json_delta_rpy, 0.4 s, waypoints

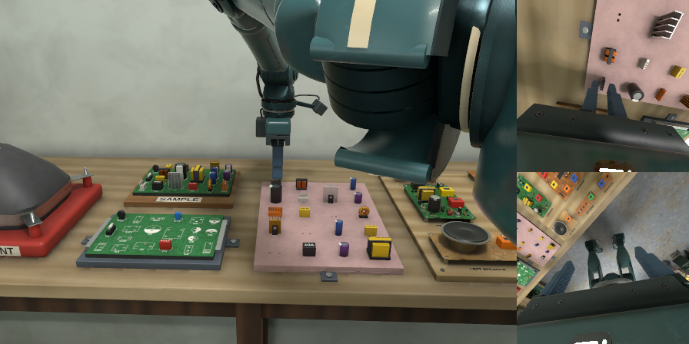R 352 -27 371, 0 0 -100, 0 -100 0, 110. L 456 564 39, -1 0 -100, -86 -51 0, 17. Base. Camera -282 120 372, 78 52 -36, 55 -83 0

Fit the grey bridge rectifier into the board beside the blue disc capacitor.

{"right": {"position": {"x": -0.3, "y": 0.0, "z": 0.1}}, "left": {"position": {"x": -1.5, "y": 2.2, "z": -24.2}, "rotation": {"roll": 0.0, "pitch": -0.4, "yaw": 0.4}}, "base": {"forward": -0.1, "left": -0.1, "turn_left": 0.0}}
